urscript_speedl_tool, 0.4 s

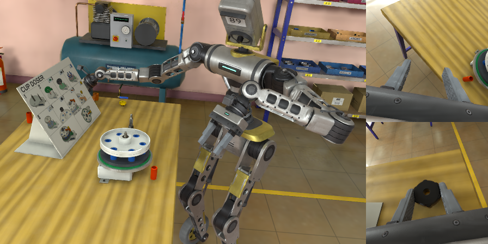R -531 725 1707, -79 62 -5, -6 1 100, 45. L 130 520 919, -53 74 -41, -61 0 79, 60. Base. Camera 761, 4 44 90, 100 -9 0

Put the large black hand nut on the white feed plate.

speedl(in_tool([-0.028, -0.031, -0.196, 0.18, 0.00, -0.15]), a=5) # right
rq_move(173) # right
speedl(in_tool([0.000, 0.000, 0.000, 0.00, 0.00, 0.00]), a=5) # left
rq_move(115) # left
set_base([0.000, 0.000, 0.000])
